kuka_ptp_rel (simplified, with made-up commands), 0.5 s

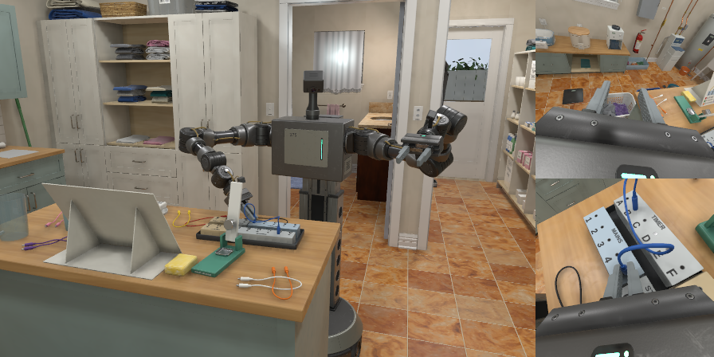R joints 93 35 -105 102 -31 11 79, 556 -56 63, 10 72 -69, 99 -14 0, 10. L joints 79 56 -22 71 -72 -15 71, 705 529 374, 91 -23 -34, -24 -97 -1, 50. Torso joints 725. Base. Camera 1962 681 631, -87 -42 -25, -43 90 0

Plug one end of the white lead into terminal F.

R: PTP_REL {A1 0.03, A2 0.18, A3 0.03, A4 0.16, A5 0.05, A6 -0.07, A7 -0.03}
R: GRIP(22.5)
L: PTP_REL {A1 -0.02, A2 0.00, A3 0.02, A4 0.17, A5 -0.03, A6 -0.06, A7 0.12}
